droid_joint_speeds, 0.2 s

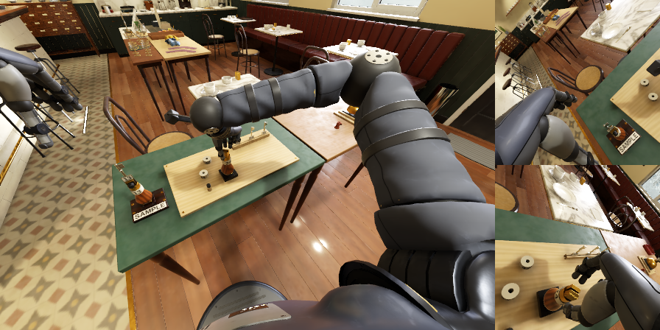R joints 107 23 -105 107 68 -92 112, 538 -74 960, 0 0 -100, 88 -47 0, 42, tips 15 18 125, 24 76 126, 6 75 125, -10 41 58, -21 39 53. L joints 116 55 -74 114 87 -99 59, 468 217 1173, 0 0 -100, -100 0 0, 96, tips 15 12 123, 21 -106 124, 4 -106 125, -13 -107 122, -28 -104 102. Torso joints 627. Base. Camera 126 -23 1337, 64 -20 -74, -30 -95 0

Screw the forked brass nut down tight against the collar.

[0.04, 0.11, 0.04, 0.08, -0.05, 0.16, -0.34, 0.51, 0.000, 0.000, 0.000, 0.000, 0.000, 0.000, 0.000, 0.000, 0.000, 0.000, 0.001, 0.007, 0.000, 0.000, 0.000, 0.00, 0.01, 0.00, 0.00, 0.00, 0.01, -0.01, 0.00, 0.000, 0.000, 0.000, 0.000, 0.000, 0.000, 0.000, 0.000, 0.000, 0.000, 0.000, 0.000, 0.000, 0.000, 0.000, 0.000, 0.000, 0.000, 0.00]
